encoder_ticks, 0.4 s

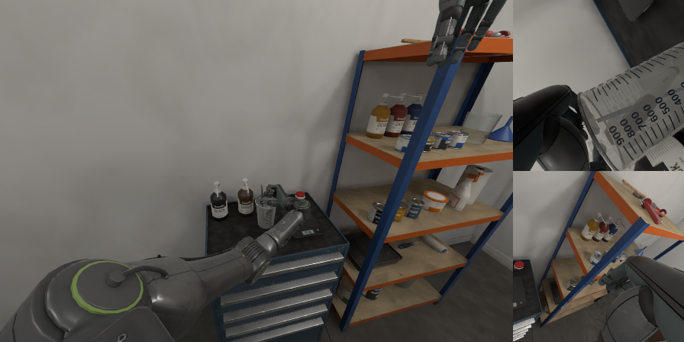R joints 120 6 38 13 -117 28, 708 45 763, 0 0 -100, 100 0 0, 114, tips 18 -13 147, 25 124 148, 5 125 149, -15 125 145, -33 123 122. L joints 46 13 48 -69 -80 -3, 774 541 171, -38 92 -11, -93 -38 3, 6, tips 21 -38 128, 21 -73 130, 8 -51 87, -12 -48 76, -26 -47 70. Torso joints 932. Camera 131 59 731, 70 55 -45, 62 -79 0
3411,2119,2484,2197,721,2362,114,18,-13,147,25,124,148,5,125,149,-15,125,145,-33,123,122,2577,2196,2599,1267,1141,2019,6,21,-38,128,21,-73,130,8,-51,87,-12,-48,76,-26,-47,70,932

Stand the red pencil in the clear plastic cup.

3410,2119,2485,2197,720,2362,114,18,-13,147,25,124,148,5,125,149,-15,125,145,-33,123,122,2575,2199,2630,1274,1132,1991,9,21,-36,128,20,-75,130,8,-51,88,-12,-48,78,-25,-47,71,932
